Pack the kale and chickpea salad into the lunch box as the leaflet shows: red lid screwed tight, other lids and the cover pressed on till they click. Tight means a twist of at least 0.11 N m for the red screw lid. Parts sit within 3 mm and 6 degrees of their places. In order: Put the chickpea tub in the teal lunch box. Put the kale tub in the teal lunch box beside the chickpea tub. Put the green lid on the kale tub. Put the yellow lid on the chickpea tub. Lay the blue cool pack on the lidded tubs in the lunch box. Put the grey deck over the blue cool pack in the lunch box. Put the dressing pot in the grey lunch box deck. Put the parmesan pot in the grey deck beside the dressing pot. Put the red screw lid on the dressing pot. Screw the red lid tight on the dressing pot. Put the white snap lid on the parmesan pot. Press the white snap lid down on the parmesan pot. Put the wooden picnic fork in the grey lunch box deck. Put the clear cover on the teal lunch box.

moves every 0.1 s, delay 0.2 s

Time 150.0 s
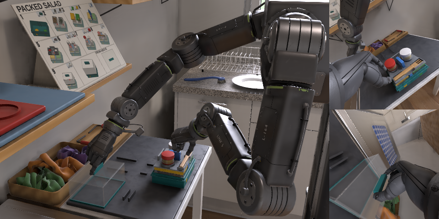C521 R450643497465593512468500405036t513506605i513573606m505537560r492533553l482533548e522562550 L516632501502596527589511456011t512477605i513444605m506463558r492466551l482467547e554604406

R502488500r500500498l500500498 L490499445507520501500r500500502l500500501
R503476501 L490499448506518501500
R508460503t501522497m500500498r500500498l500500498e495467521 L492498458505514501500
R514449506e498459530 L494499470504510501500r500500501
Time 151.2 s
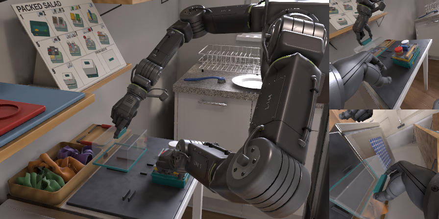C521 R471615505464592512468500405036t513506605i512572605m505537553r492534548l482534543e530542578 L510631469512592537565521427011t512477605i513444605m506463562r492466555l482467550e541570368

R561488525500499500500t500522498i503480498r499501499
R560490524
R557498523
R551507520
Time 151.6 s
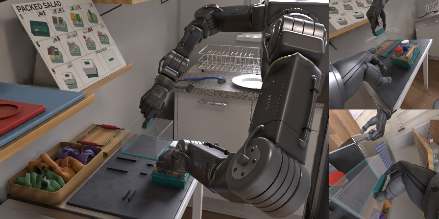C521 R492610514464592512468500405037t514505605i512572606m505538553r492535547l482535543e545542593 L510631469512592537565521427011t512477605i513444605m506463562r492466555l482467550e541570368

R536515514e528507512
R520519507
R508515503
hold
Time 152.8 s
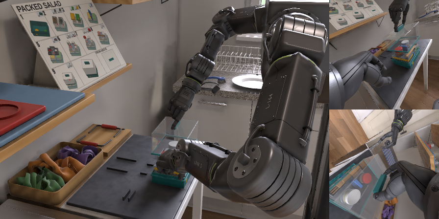C521 R511616523464593512468500405037t513506605i514572606m505538553r491536547l482535543e562546602 L510631469512592537565521427011t512477605i513444605m506463562r492466555l482467550e541570368

hold
hold
hold
R501509499500501501500
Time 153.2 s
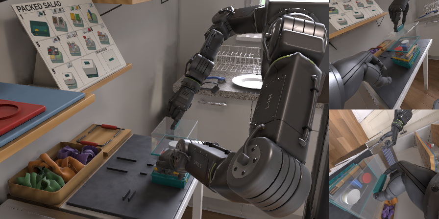C521 R511616523464593512468500405037t513506605i514572606m505538553r491536547l482535543e561546602 L510631469512592537565521427011t512477605i513444605m506463562r492466555l482467550e541570368

R502519499
R502529500500501501500
R502533500
R501531500
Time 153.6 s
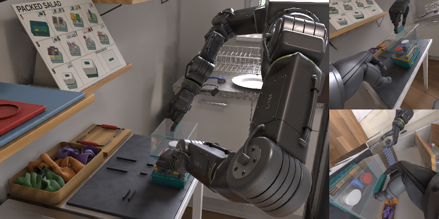C521 R511619522464592512468500405037t513506605i514572606m505538553r491536547l482535543e561548602 L510631469512592537565521427011t512477605i513444605m506463562r492466555l482467550e541570368

R502526500 L501500500
R502519500
R502514500
R501508500
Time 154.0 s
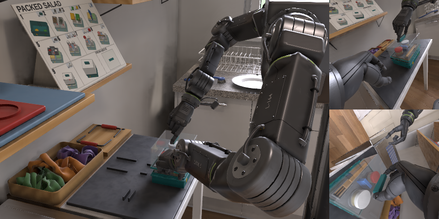C521 R511630522463592512467500405037t513506605i514572606m505538553r491536547l482535543e561556600 L510631469512592537565521427011t512477605i513444605m506463562r492466555l482467550e541570368

hold
hold
hold
R501502500
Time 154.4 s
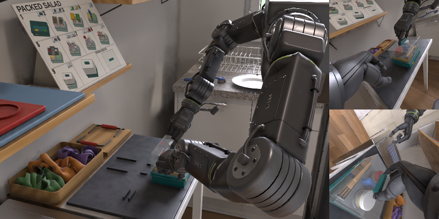C521 R511634522463592512467500405037t513506605i514572606m505538553r491536547l482535543e562558599 L510631469512592537565521427011t512477605i513444605m506463562r492466555l482467550e541570368

R501504500
R501505500
R502506500
R502507500t503522498i501479498r500501500
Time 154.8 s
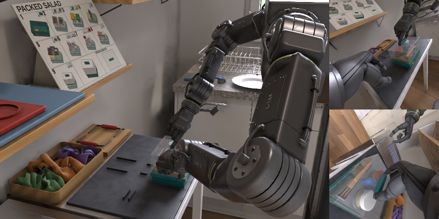C521 R511634522463592512467500405037t512506605i513572606m505538553r491536547l482535543e562559599 L510631469512592537565521427011t512477605i513444605m506463562r492466555l482467550e541570368

R501508500
hold
Rt506523498
R501501501
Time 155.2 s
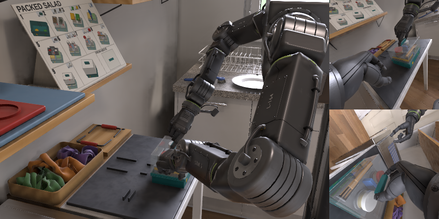C521 R511635522463592512467499405037t510505605i511572605m505538553r491536547l482535543e562559598 L510631469512592537565521427011t512477605i513444605m506463562r492466555l482467550e541570368

R501497501
hold
R501498500
hold
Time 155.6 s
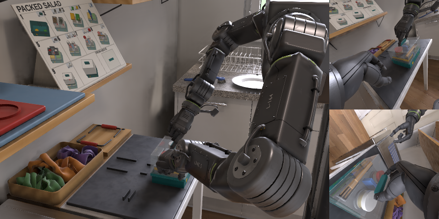C521 R511635522463592512467500405037t511506605i512572606m505538553r491536547l482535543e562559599 L510631469512592537565521427011t512477605i513444605m506463562r492466555l482467550e541570368

R502499500
hold
Rt503517499i501484499
Rt501505500i500494500
R501498500t500499500i500501500
Rt500499500i500501500
R501495500t500498500i500502500
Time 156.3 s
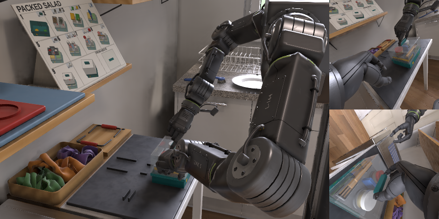C521 R511635522463592512468500405038t513505605i512573606m505538553r491536547l482535543e562559599 L510631469512592537565521427011t512477605i513444605m506463562r492466555l482467550e541570368

R501487500t500498500i500502500
R503478501t500497500i500503500e500485505
R511470508t500497500m500499502r500500501l500500501e510477511
R520467517i500502500m500500505r500498503l500499503e524472517
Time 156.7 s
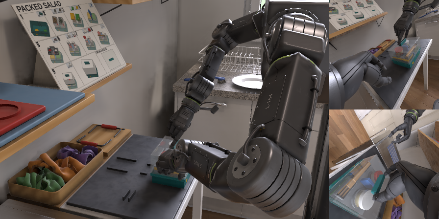C521 R511632523463592512467500405042t512502605i512576606m505538553r491536547l482535543e562558599 L510631469512592537565521427011t512477605i513444605m506463562r492466555l482467550e541570368

R532474528i500502500m500499506r500497504l500498505e542473520
R540484535t500499500m500499506r500499504l500499503e555475520
R544492539m500500504r500500503
R542495537m500500503r500500502l501500501
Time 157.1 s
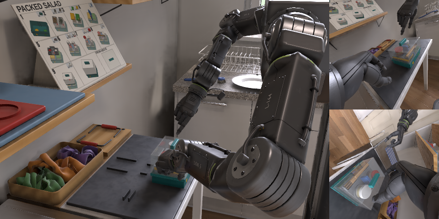C521 R518622529463592512467500405045t513500605i512579606m505537558r491534550l481533546e569549605 L510631469512592537565521427011t512477605i513444605m506463562r492466555l482467550e541570368

R534496529r500500502
R524498520l501500501
R513499511r500500502l500500501
Rl500500501
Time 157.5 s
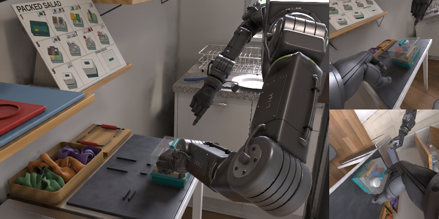C521 R532620542463592512467499405046t513499605i512580606m505536562r491534553l482533548e591541609 L510631469512592537565521427011t512477605i513444605m506463562r492466555l482467550e541570368

Rl500500501
Rr500500501l500500501
hold
hold
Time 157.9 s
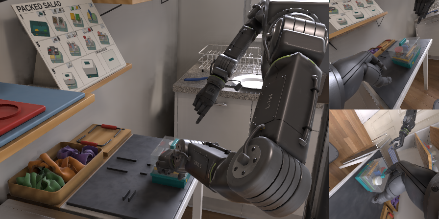C521 R534620544463592512467500405046t513499605i512580606m505536562r491534555l482533549e597540609 L510631469512592537565521427011t512477605i513444605m506463562r492466555l482467550e541570368

Rl501500501
hold
hold
hold
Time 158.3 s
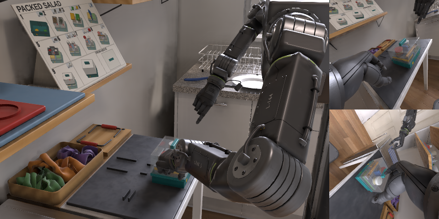C521 R534620544463592512467500405046t513499605i512580606m505536562r491534555l482533550e597540609 L510631469512592537565521427011t512477605i513444605m506463562r492466555l482467550e541570368

hold
hold
hold
hold
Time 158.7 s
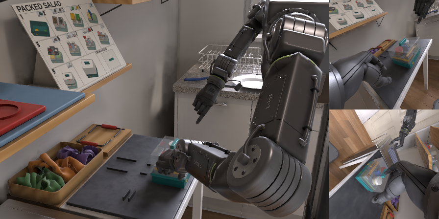C521 R534620544463592512467500405046t513499605i512580606m505536562r492534556l482533550e597540609 L510631469512592537565521427011t512477605i513444605m506463562r492466555l482467550e541570368

done
